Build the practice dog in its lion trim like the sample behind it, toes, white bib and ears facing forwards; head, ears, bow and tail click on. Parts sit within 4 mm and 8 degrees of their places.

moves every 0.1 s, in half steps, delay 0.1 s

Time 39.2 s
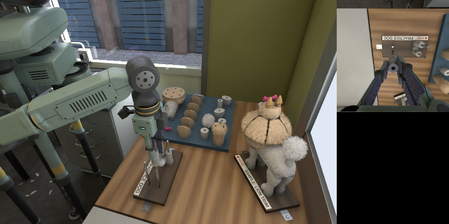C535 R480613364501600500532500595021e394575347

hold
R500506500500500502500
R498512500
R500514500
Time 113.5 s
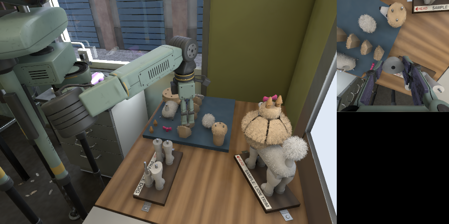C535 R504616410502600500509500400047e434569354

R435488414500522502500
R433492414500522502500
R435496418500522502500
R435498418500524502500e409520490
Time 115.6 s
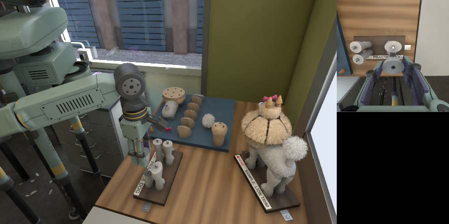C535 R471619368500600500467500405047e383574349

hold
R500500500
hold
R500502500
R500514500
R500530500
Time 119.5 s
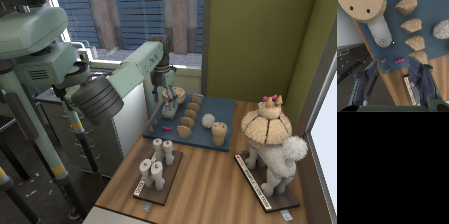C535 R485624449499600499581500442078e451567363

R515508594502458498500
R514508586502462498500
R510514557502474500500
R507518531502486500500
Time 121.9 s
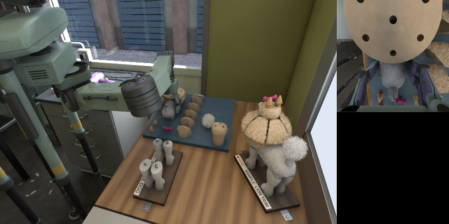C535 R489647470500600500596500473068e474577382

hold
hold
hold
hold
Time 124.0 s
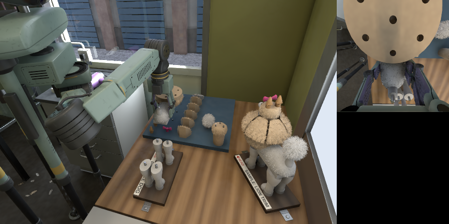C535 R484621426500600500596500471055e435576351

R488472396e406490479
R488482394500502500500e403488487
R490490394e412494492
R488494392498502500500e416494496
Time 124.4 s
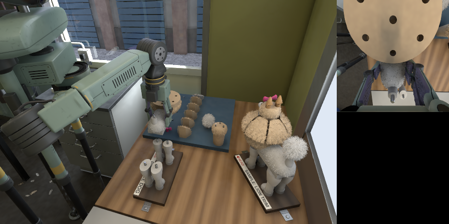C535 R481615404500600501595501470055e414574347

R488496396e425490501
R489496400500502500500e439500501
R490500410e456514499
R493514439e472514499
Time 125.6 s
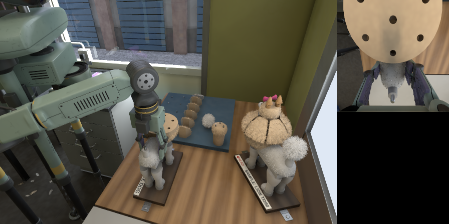C535 R477618372500600500595500469055e393575347

R500508500
R500508500
R500508500
R500508500
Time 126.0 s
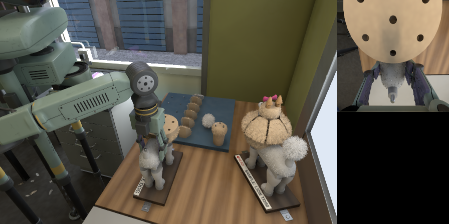C535 R477620372500600500595500468055e392575347

R500508500
R500508500
R500508500
R500506500
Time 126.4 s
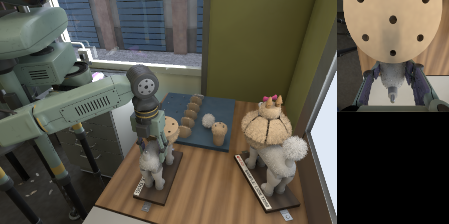C535 R477622372500600500595500468055e392576346

R500504500
hold
hold
R500500500
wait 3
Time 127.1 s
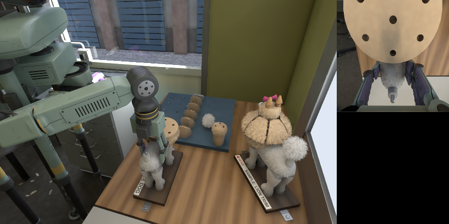C535 R477623372500600500595500468055e392577346

R500498500
hold
hold
hold
R500500500500500500517
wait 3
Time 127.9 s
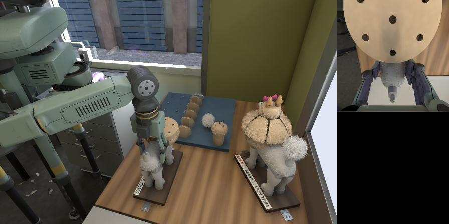C535 R477623372500600500595500468061e392577346

hold
hold
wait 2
R500482500
R500460500
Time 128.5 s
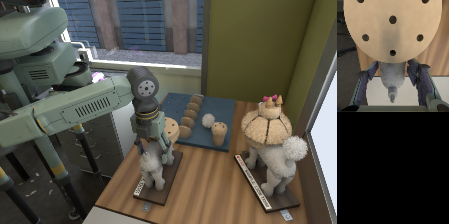C535 R477623372500600500595500468072e392577346

R502432502
R505416509500500500497
R523422529500500500497
R540444551500498500497
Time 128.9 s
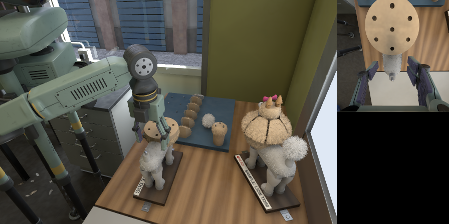C535 R478607373501600500595499468070e394571348

R557478569
R564502576e588488508
R565512582e598504507
R567516584e599504513
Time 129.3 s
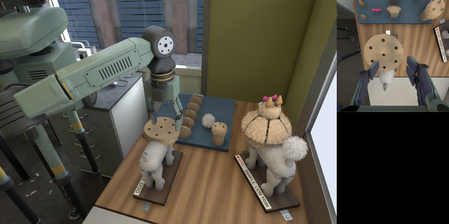C535 R491603389500600500595500469069e409564350

R565520580
R564524578
R562534578
R560542573
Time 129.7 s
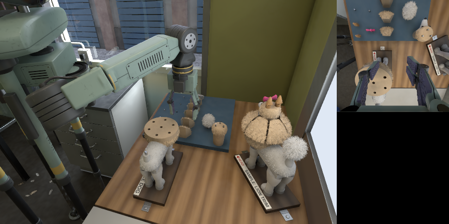C535 R505608406500600500595500469069e430564355

R560548573
R558552571
R558552571
R558550571
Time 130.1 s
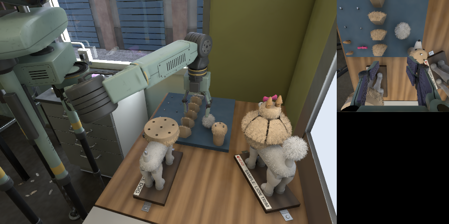C535 R518618422500600499595500469069e448565362

R557550569
R551548562
R537542543
R521534525
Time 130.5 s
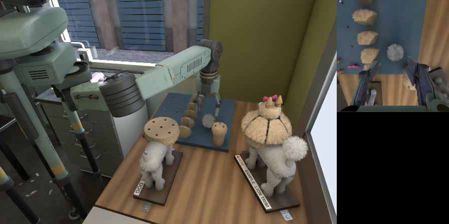C535 R529629436500600500595500469069e463570373

R509520507
hold
hold
hold
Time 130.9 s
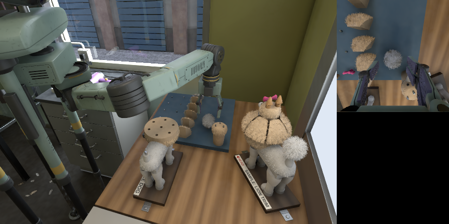C535 R531632438500600500595500469069e467572375

R500512500
R500526500502498500500
R500538498
R500542498500500500500
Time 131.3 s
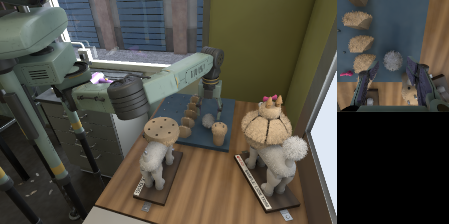C535 R531636438500600501595500469069e467573374

R500536500
R500528502
R500514500
hold
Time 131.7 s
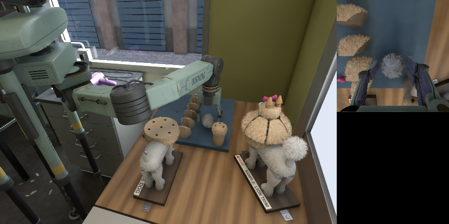C535 R531643438500600500595500469069e468577373

hold
R500500500500500500470
hold
hold
hold
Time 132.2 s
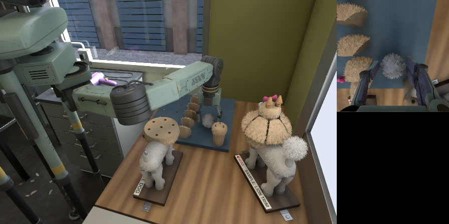C535 R531643438500600500595500469063e468577373

hold
hold
hold
hold
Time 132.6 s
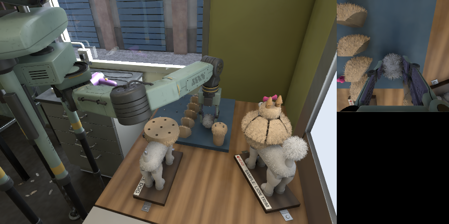C535 R531643438500600500595500469043e468577373

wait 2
R498482498
R496460496
R488438484
R477426471
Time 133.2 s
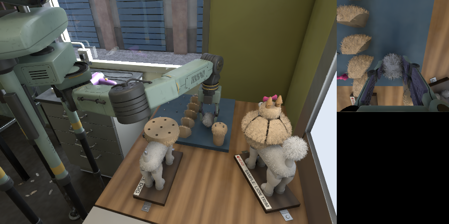C535 R531639437500600500595500469043e467575373

R465426454
R456432441
R453438436
R451440436
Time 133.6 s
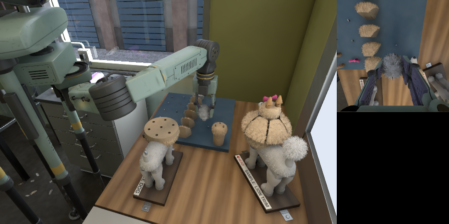C535 R524624428501600501595499469043e457568367

R449440434
R451440436
R453440434
R451444434
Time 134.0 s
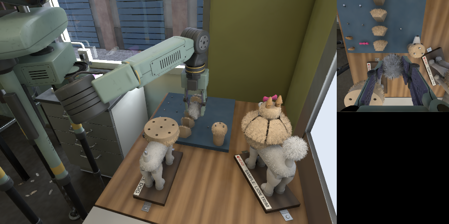C535 R513610414501600501595499469043e442563360

R447452432
R446460427e439512473
R442472423e437522471
R443484419
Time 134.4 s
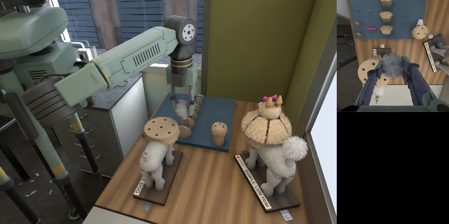C535 R502599399501600500595499469043e427563354

R441490419
R439494419
R439496419e418504493
R439494419e411488504
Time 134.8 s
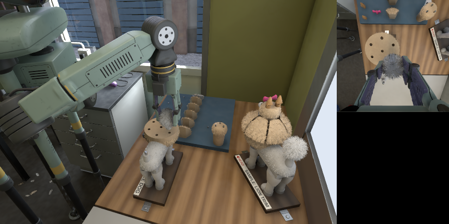C535 R489597382501600501595499469043e410568349

R444492425e420480511
R449496432e435494507
R467508454
R483518476
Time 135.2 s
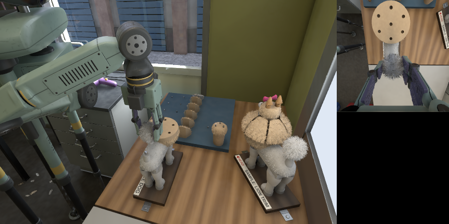C535 R476595365501600501595500469043e393566350

R493514491
hold
R500500500
hold
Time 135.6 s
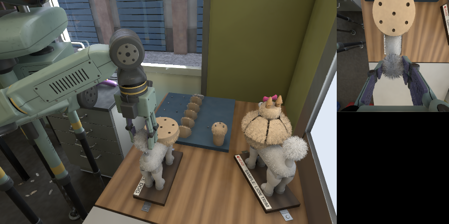C535 R474598362500600500595500469043e390568349

hold
R502504500500502502500
R502506500
R502508500
R500510500
R500510500
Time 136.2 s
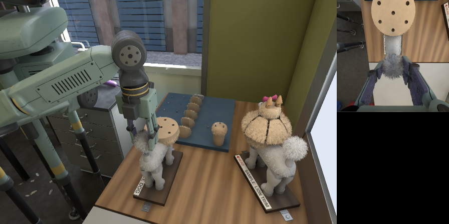C535 R474599362499600500595501468043e390568349

R500508500
R500508500
R500508500
hold
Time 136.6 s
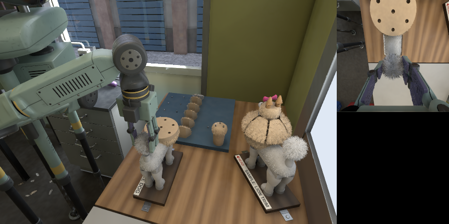C535 R474601362499600500595501468043e390569349

R500502500
hold
hold
R500500500500500500490
hold
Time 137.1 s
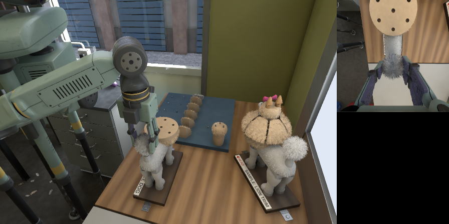C535 R474602362499600500595501468043e390570349

hold
hold
hold
R500506500
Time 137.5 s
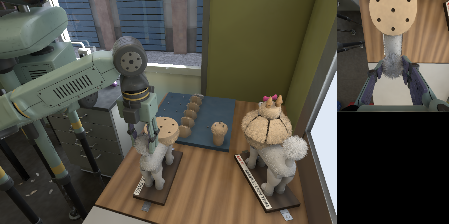C535 R474602362499600500595501468043e390570349

R500512500
R500518500
R500524500
hold
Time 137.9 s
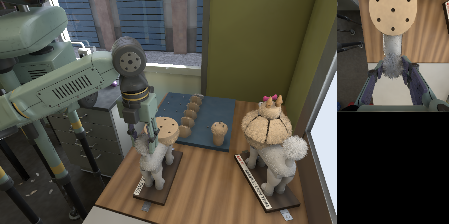C535 R474602362500600500595500468042e390570349

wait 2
R500516500
R500512500
R500506500
R500500500500500502520
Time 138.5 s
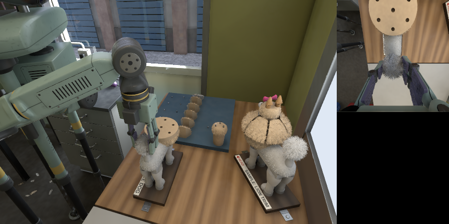C535 R474602362500600500595500468042e389570349

hold
hold
hold
hold
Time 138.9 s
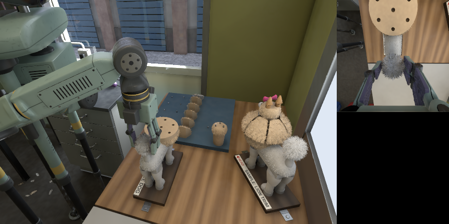C535 R474602362500600500595500468057e390570349

hold
hold
hold
R500478500
R502454502
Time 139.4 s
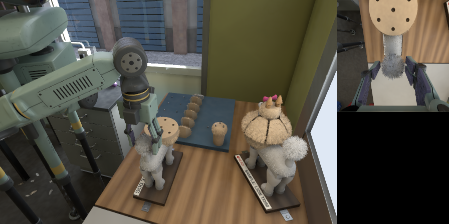C535 R474602362499600500595501468062e390570349

R507434511500504500500
R514426522500508500484e535472508
R529448550500518500500e554484502
R544482573500528500500e566494500
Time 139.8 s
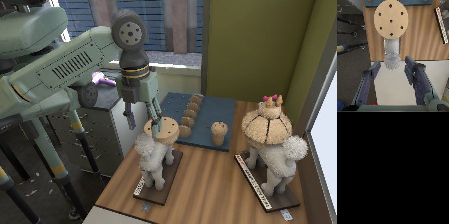C535 R476588366500600500593500464059e394564350

R554510589500532500500e572498500
R554522591500532500500e576502503
R554526591500532500500e578500507
R554526591500532498500e579500511
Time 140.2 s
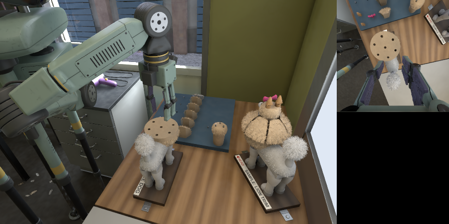C535 R488590384499600500582500443046e410563351

R556526591500534498500e579496517
R554526591502534498500e582494525
R554524591502532498500e581500527
R554524589500532498500e579494535
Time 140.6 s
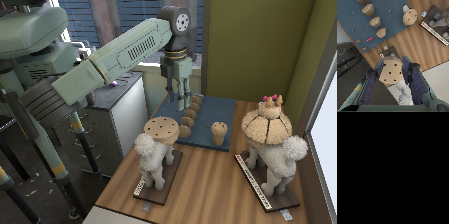C535 R500595405499600500565500424046e428562355

R554526589500534498500
R554526591500534498500
R556524591500534498500e579498549
R556524589502532498500e585516550
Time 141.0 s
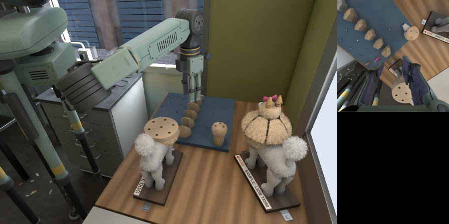C535 R512601424499600499544499410046e445559364

R554526589502532498500e578510557
R556526591500534498500e573504567
R554524591500534498500e575522567
R556526593500534498500e572526571
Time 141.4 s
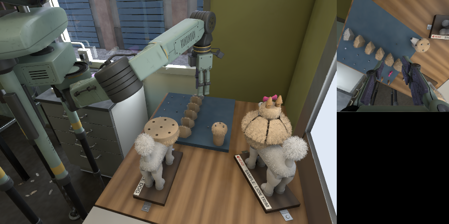C535 R524606444499600499521499402046e462561377

R558526591500534498500
R556524591500532498500
R554524591502532498500
R556526589502534498500
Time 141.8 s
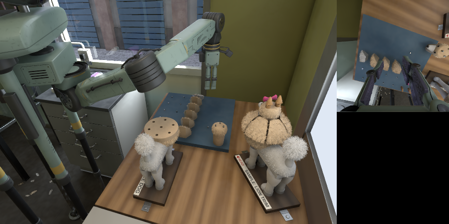C535 R536611464499600499496499400046e477564394

R556526587500534496500
R551524582500530496500
R536526558500520498500
R523528531500512498500
